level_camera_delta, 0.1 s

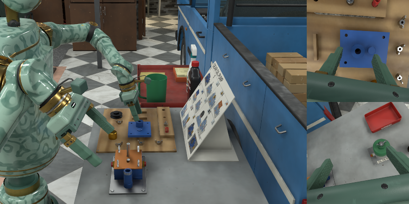R -110 418 719, 68 73 0, -12 12 -99, 110. L -59 687 1423, 29 96 -3, -13 0 -99, 60. Base. Camera 763, 0 40 92, 100 -1 0

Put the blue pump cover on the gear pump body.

R500500500 L501502500500500500500 B500500500
